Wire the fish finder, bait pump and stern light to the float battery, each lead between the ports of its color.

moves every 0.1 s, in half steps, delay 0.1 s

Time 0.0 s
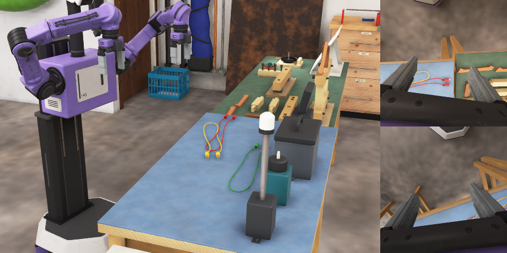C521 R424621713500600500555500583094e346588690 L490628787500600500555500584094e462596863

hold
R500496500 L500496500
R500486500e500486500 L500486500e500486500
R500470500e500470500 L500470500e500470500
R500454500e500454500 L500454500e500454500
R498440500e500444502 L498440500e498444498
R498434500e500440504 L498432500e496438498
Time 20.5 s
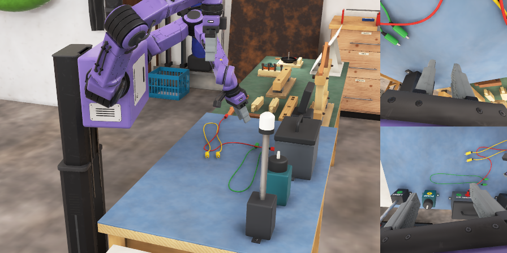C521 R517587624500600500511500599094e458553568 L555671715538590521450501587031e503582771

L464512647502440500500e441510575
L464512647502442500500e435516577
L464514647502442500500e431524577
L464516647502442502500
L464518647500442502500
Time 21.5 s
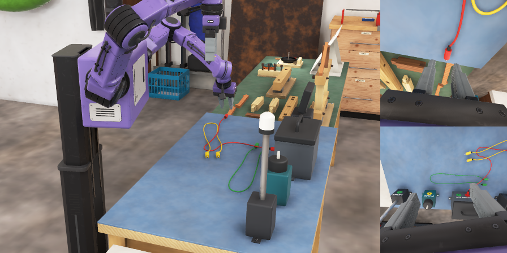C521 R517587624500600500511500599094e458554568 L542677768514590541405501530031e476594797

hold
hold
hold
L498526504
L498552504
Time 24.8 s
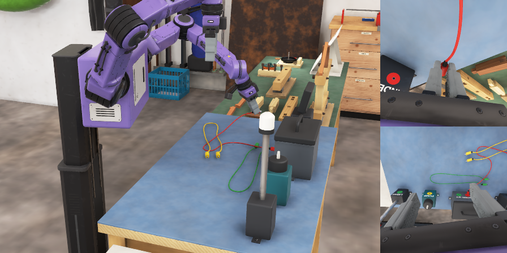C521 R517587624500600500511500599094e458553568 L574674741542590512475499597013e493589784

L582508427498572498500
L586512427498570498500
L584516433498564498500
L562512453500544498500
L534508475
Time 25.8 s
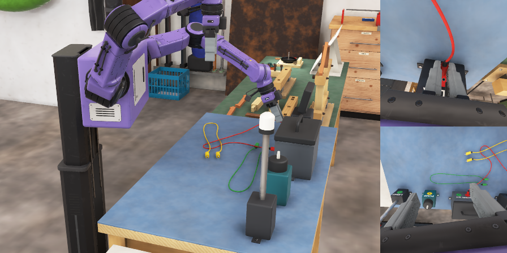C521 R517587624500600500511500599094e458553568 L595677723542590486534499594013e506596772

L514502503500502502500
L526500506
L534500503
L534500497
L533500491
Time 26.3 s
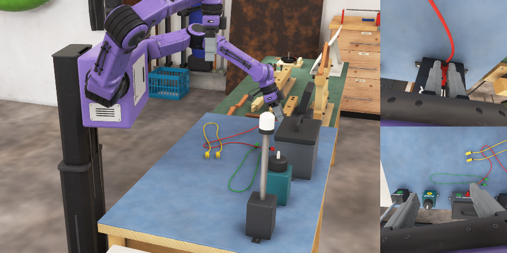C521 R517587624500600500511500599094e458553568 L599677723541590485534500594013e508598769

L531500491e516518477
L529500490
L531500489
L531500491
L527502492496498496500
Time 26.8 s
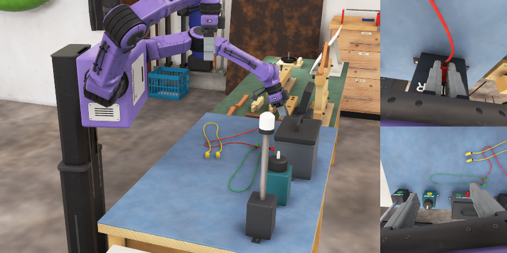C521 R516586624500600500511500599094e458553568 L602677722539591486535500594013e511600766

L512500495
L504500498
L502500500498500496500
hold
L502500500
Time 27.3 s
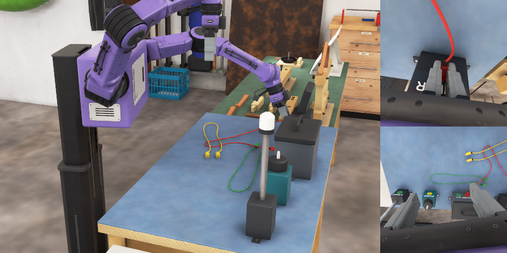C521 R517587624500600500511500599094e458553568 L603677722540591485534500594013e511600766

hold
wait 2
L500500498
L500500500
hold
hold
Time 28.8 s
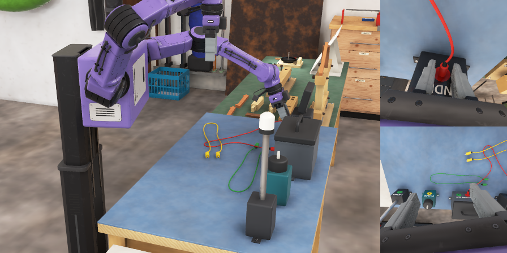C521 R517587624500600500511500599094e458553568 L603678722541590485534500594031e510599767

L461450509500502500500
L431448488500516500500
L407462458500534500500e457478553
L393480431500546500500e464492545
L389494414500552500500
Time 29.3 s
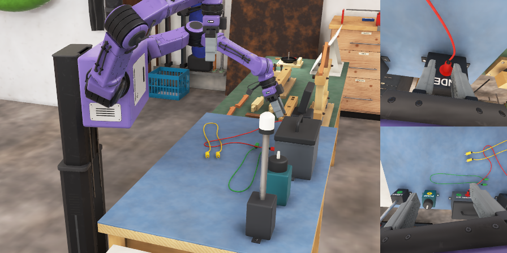C521 R517587624500600500511500599094e458554568 L591670719539590481544500590031e503594776

L389502408500554500500
L388506404500556500500
L388508404500556500500
L390510404500556502500e502506500
L390512404500554502500e509508493
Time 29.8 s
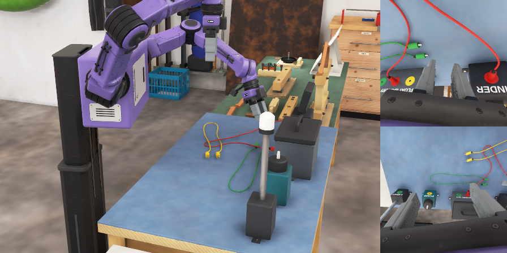C521 R517587624500600500511500599094e458553568 L569670701530590468574500567031e501594778

L390514404500554502500e515508483
L392514405500554500500e520504476
L390516404500554500500e525504470
L392516405500554500500e529506464
L392516405500554502500e534510455
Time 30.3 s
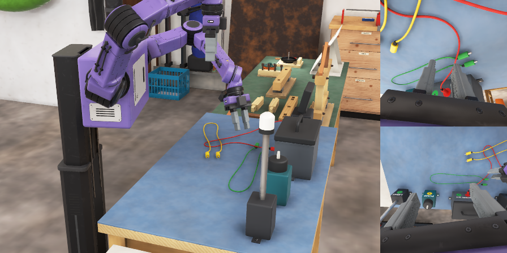C521 R517587624500600500511500599094e458553568 L547673681515590459594500535031e505595774

L393522407500554502500
L399524413498552502500
L427520440498538500500
L459510466
hold
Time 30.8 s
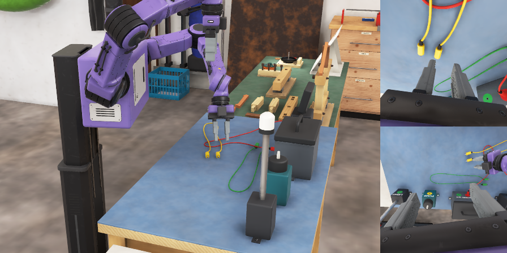C521 R517587624500600500511500599094e458553568 L528677664500590456600500501031e511597764

hold
hold
hold
L500526498
L500552498
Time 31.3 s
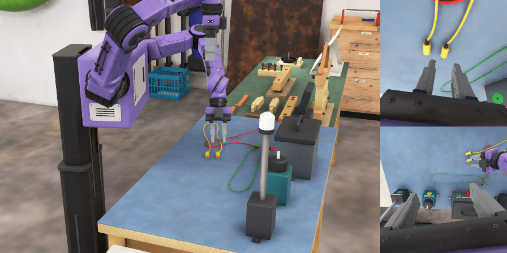C521 R517587624500600500511500599094e458553568 L527677664500590456600500500031e511597764

L498566498
L498560500e509532491
L500542500
L500526500
hold
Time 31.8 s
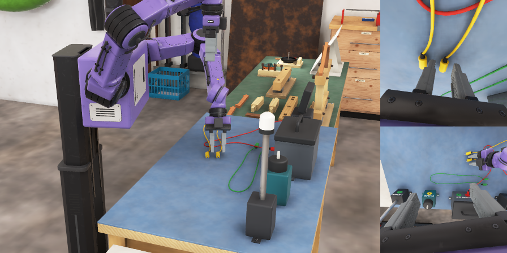C521 R517587624500600500511500599094e458553568 L527688663500590456600500500031e513602762

hold
hold
L500500500500500500469
hold
hold
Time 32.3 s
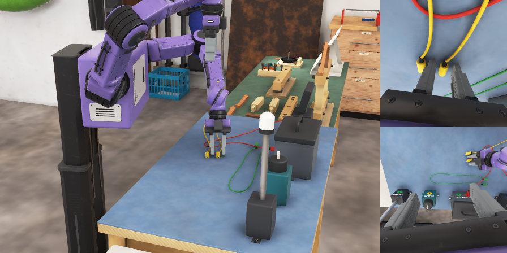C521 R517587624500600500511500599094e458553568 L527689663500590456600500500014e513603761

hold
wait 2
L501494494
L499488488
L500472482
L500452480
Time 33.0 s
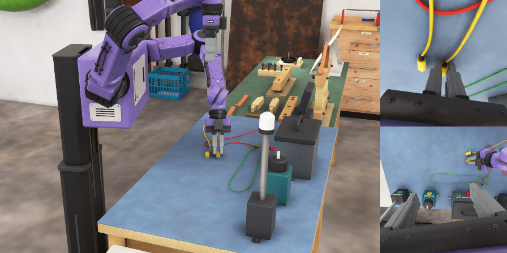C521 R517587624500600500511500599094e458553568 L527688662500590456600500500013e513602760

L499422484e494460503
L499396490e487450511
L498378496e483448515
L498376498e481448514
L498408500
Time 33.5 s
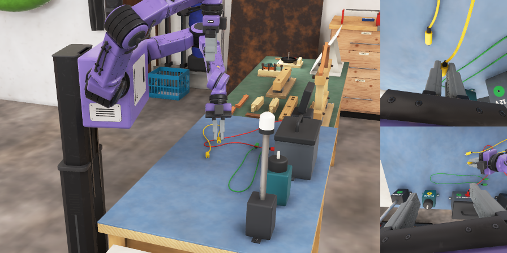C521 R517587624500600500511500599094e458553568 L527668660500590456600500500013e511592762

hold
L500482500
hold
hold
hold
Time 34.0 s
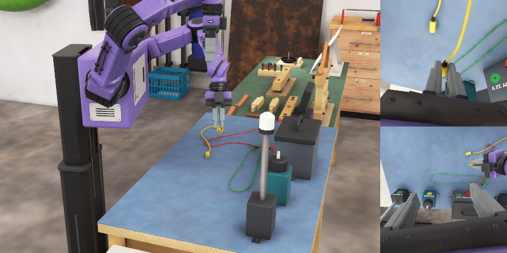C521 R517587624500600500511500599094e458553568 L527661660500590456600500500013e510589763

L524492502500480500500
L548486506500460500500
L572492508500442500500
L581508511500438500500e502480480
L586522509500436500500e506486474
L587530511500438500500e511492469
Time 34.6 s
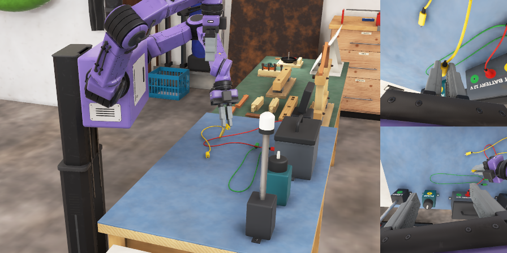C521 R517587624500600500511500599094e458553568 L538661661513590458595501530013e510585760

L585534511500436500500e513492459
L583536511500438498500e514490455
L582538509500436498500e516494449
L582538509500438498500
L580540509500436500500
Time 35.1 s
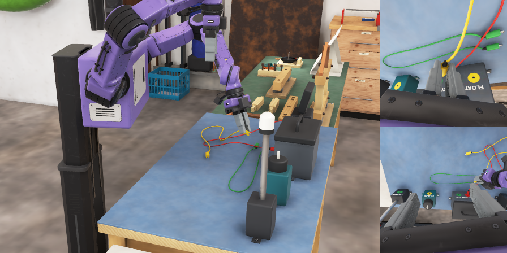C521 R517587624500600500511500599094e458553568 L553667663528590467576501565013e512584754

L580540507500438500500
L580542503500440498500e518516431
L578540499500446498500e518526431
L556528497500462498500
hold
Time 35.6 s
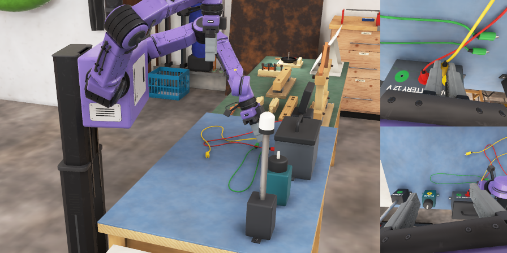C521 R517587624500600500511500599094e458553568 L570676664540590482542500591013e516586740

L510504499
hold
hold
hold
hold
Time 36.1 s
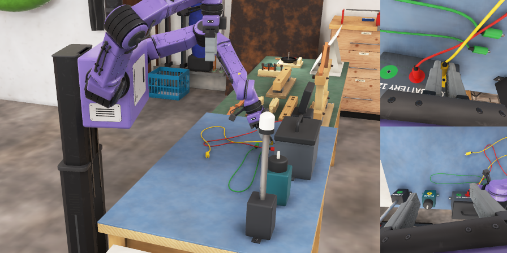C521 R517587624500600500511500599094e458553568 L574677664542590485533500594013e517587737

L512502505
L523500508
L532500505
L534500497500502502500
L533500491
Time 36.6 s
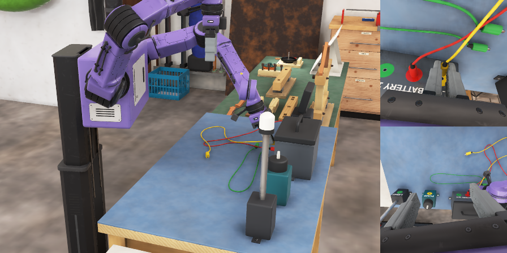C521 R517587624500600500511500599094e458554568 L577678664541590485534500594013e517589736

L531500489
L529500490500500498500
L531500489
hold
L523500492
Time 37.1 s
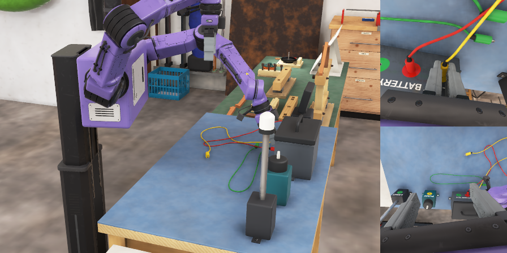C521 R516586624500600500511500599094e458554568 L581678663540591486534500594013e518592734

L510500497
L502500500
L500500500
L500500500e499498510
hold
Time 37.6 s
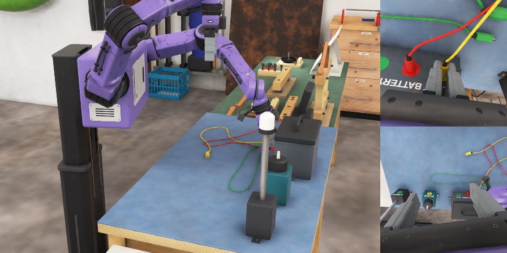C521 R517587624500600500511500599094e458553568 L582678663541590486534500594013e518591734

hold
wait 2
L500500500
L498500500
hold
hold
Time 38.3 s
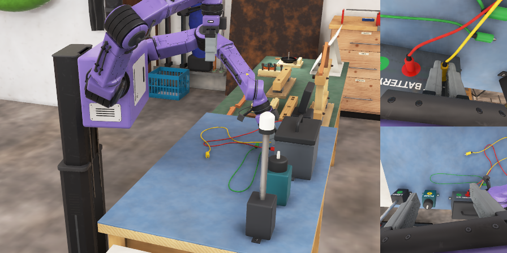C521 R517587624500600500511500599094e458553568 L582678663541590485534500594013e518591734

hold
L498500500500500500519
hold
L498500502
hold
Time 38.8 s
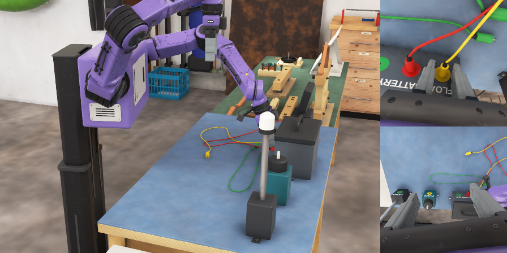C521 R517587624500600500511500599094e458553568 L581678663541590485534500594032e518591735

R501516516500510498460 L490486505
R502546544499526492460 L473460510
R502578566497542488460 L461436529500498500500
R502600574495552484478 L463422559500494502500e472440568
R500612572495556484500 L473420586500490502500e465446585
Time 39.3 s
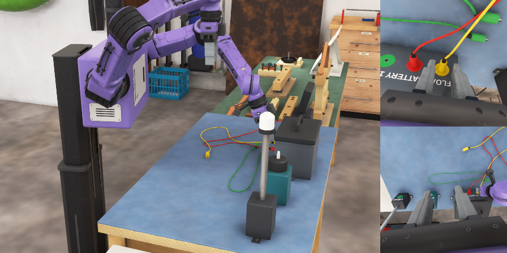C521 R517597632505600498529501596032e462555569 L576670667542590486533500594032e515584740

R500620566493558483500 L483420603500488502500e460454595
R501624560493558483500 L491424612500486500500e454460594
R501626556491556483500 L496428614500486500500e450468594
R502626552489556485500 L498430616502486500500e448476590
R500626552489556485500 L500430618502486502500e444482588
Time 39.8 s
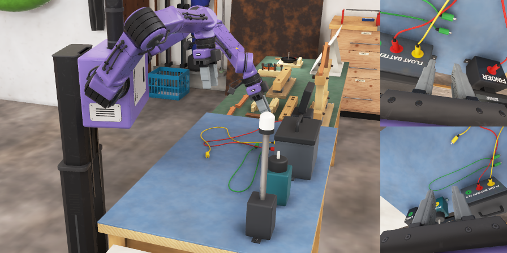C521 R518622644514598487565501576032e472556577 L574654689543590489524500597032e506576760

R500626550489556487500 L502430619502486502500e443488584
R498628548487556489500 L502432621500486502500e441494579
R498628546487558489500 L504432619500486500500e441500575
R496628544485558491500 L504432619500486500500e442504569
R496628544485556491500 L504444601502488500500e453506552
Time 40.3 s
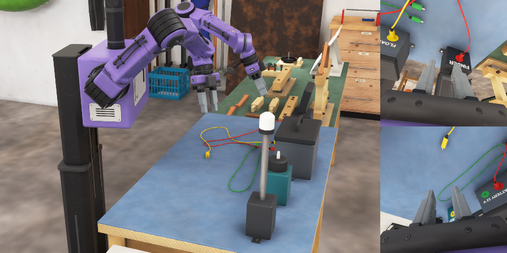C521 R518647654513595472590501544032e487560597 L575640713543590493515501599032e494575776

R496630544483556493500 L503466564
R496630542482556495500
R495630540484556497500 L501496508
R495608532486546497500 L502498502500498502500
R494568520492530497500 L500498500
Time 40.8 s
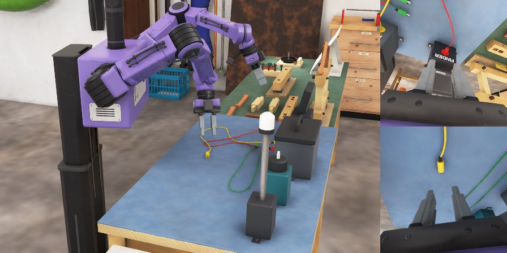C521 R517671662503591459600501510032e496572615 L575636721544590495512500599032e490575780

hold
R498508502
hold
hold
L500502500
